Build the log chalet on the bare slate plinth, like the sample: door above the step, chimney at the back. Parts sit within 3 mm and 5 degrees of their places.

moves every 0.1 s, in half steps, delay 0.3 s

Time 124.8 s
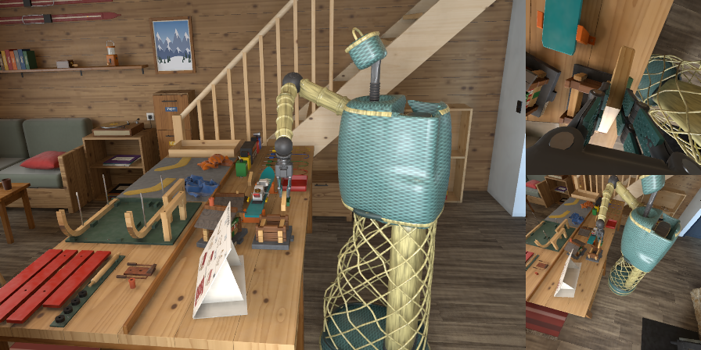C518 R522685733500600501599500487022e541569838

R491528457
R496534487
R498526501
R501514502
hold
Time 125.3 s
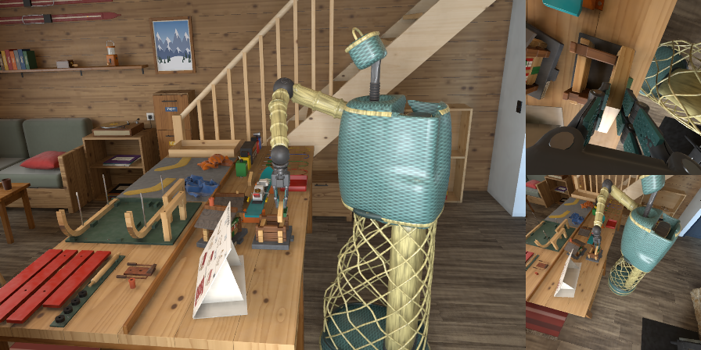C518 R517691713500600500599500486022e527575817

hold
hold
hold
R502506499
R502512499
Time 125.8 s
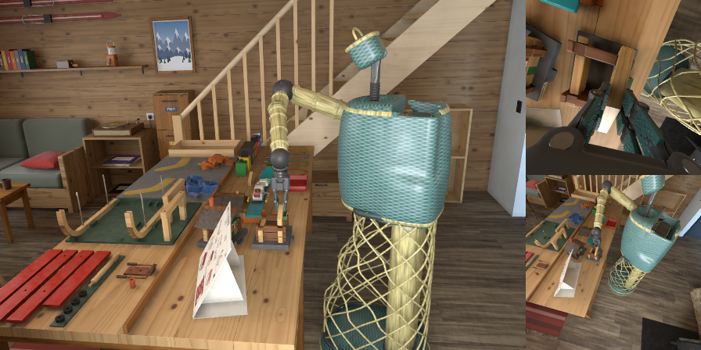C518 R517693713500600500599500486022e527576816

R502514499
R500516500
R500518500
R500516500
R500512500
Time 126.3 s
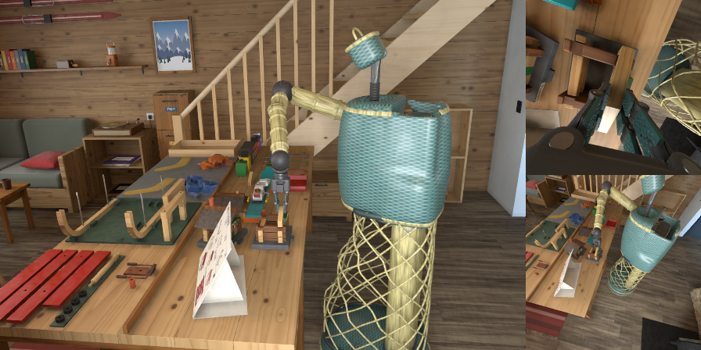C518 R517696713500600500599500486022e526578816

R500510500
R500508500
R500506500
R502504499500498500500
hold
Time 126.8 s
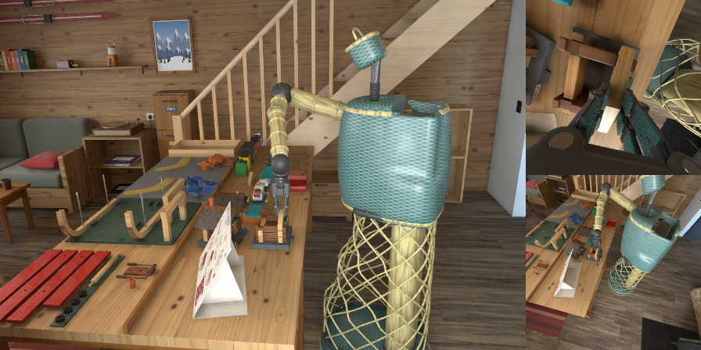C518 R517699713500600500599500486022e525579815

hold
R500500500500500500500
hold
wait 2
R500500500500500500530
hold
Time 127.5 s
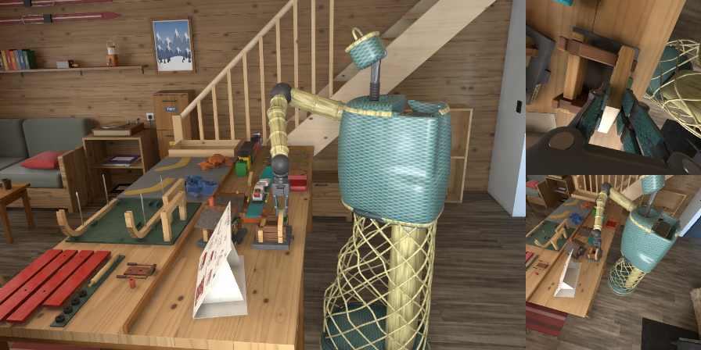C518 R517699713500600500599500486022e525579814

hold
hold
hold
hold
R500484500
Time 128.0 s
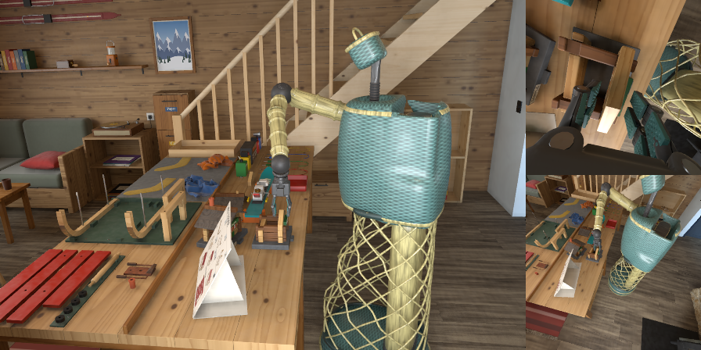C518 R517699713500600500599500486052e525579814

R499468504
R496452522
R491444545
R485450574
R479466595
R480478603
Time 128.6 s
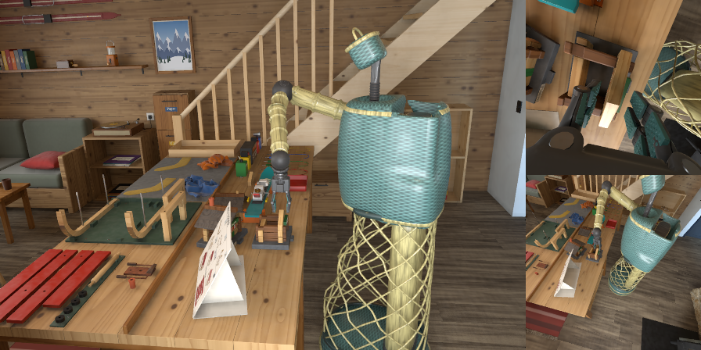C518 R517693715500600500599500486052e527575818

R478482603
R478484603
R478488605
R480490603
R477492601e562508571
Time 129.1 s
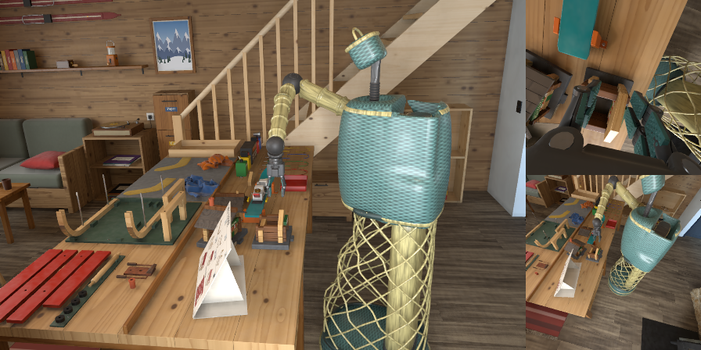C518 R511683743500600500599500487052e546569845

R478494603e563512566
R478494605e563510560
R478494605502500499500e561508554
R478496605e560510550
R478498605
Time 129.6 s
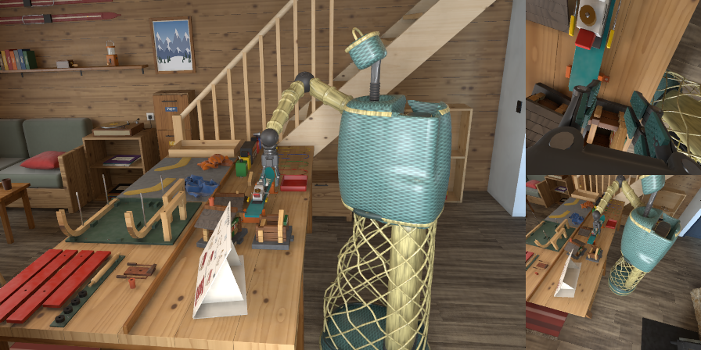C518 R506681769500600499599500487052e560571862

R478498603
R480498603
R478498603
R478500603
R480502603
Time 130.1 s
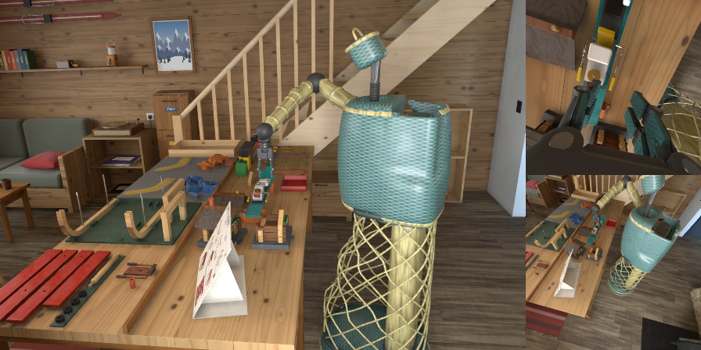C518 R500680801500600499599500487052e580575878

R480504605
R478504605
R480504603
R479504601e524522518
R480506603e519524515
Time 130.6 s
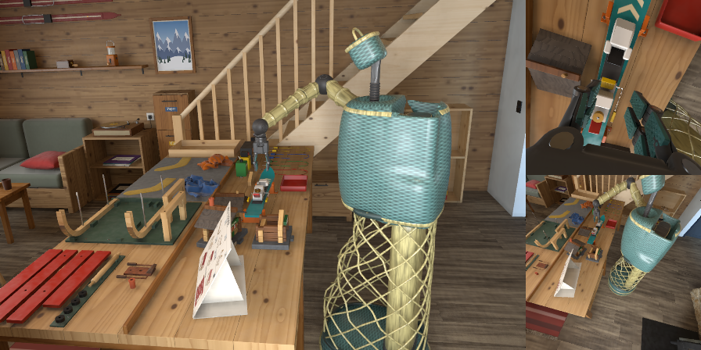C518 R494681830500600499599500487052e592580885

R480508603502502499500e514522512
R477510601e507520508
R477510601
R480512603
R480512603
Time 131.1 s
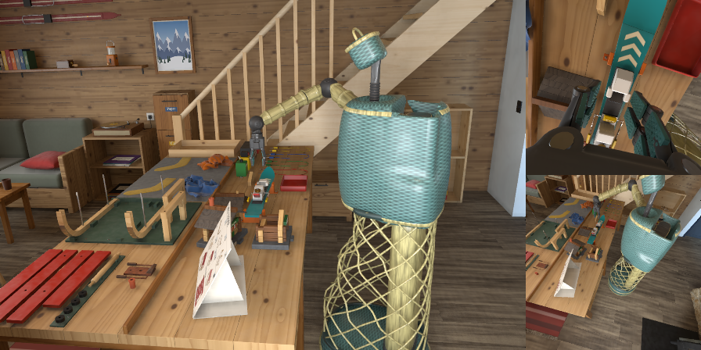C518 R489683859500600499599500486052e597586889

R479516601
R479518599
R479522599
R478526597
R477532595
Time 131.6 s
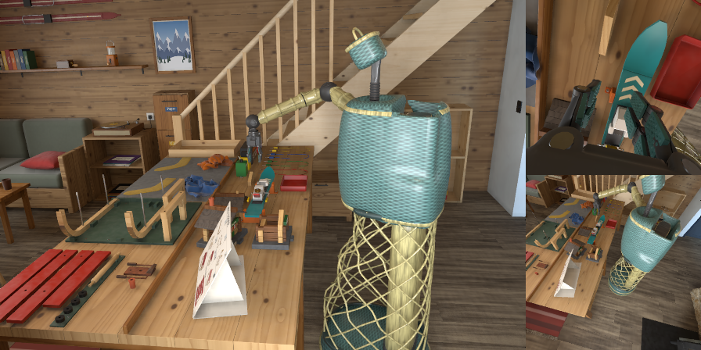C518 R483687888500600499599500486052e596592890

R478538591
R483546574
R486550557
R491548530
R494540508
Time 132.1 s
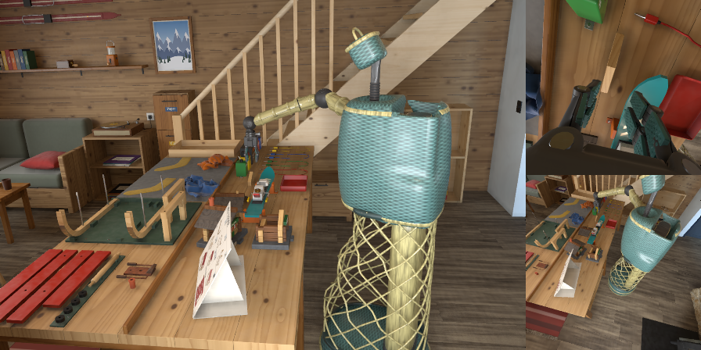C518 R478696915500600499599500486052e587603888

R497524499
R499510496
R499504496
hold
hold
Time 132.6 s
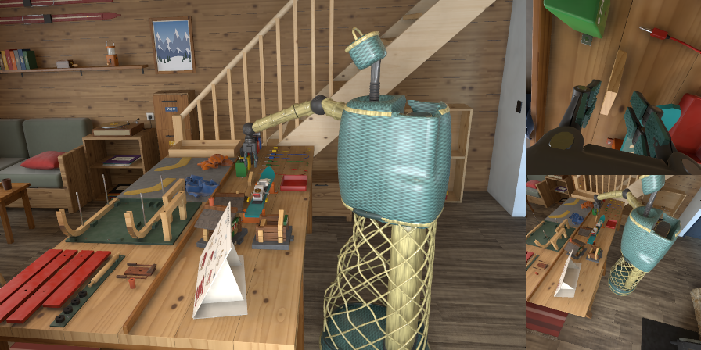C518 R477706922500600500599500486052e584609887

hold
hold
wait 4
R499508498
R499522498
R497538499
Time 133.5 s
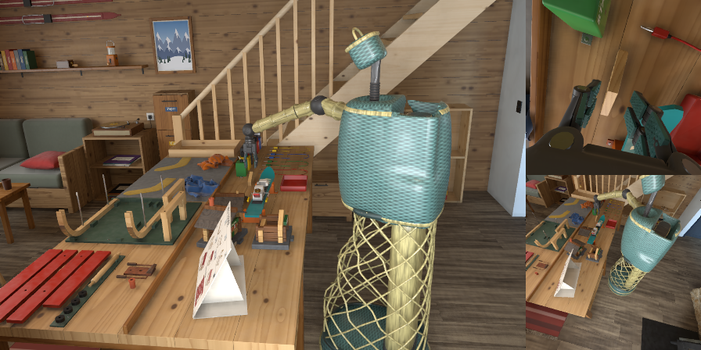C518 R476706921500600500599500486052e584609887

R498544501
R500544500
R500534500500500500500
R501524497
R499514498
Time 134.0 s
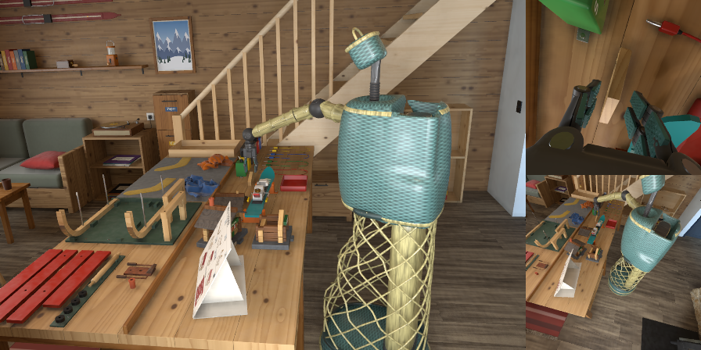C518 R476715921500600500599500486052e582613886

R499504498
hold
R499498498500500500462
hold
hold
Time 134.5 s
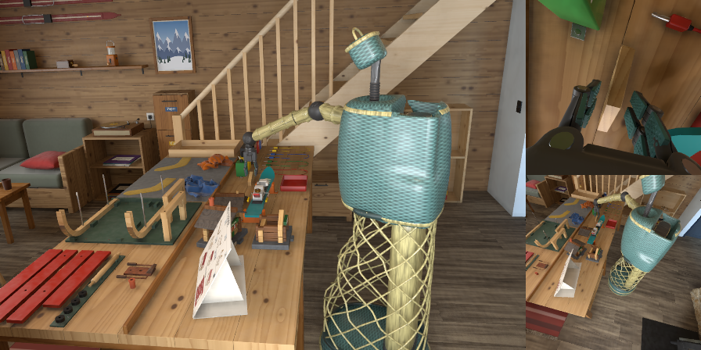C518 R476720921500600500599500486052e580617886

hold
hold
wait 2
R502498499500500500490
hold
hold
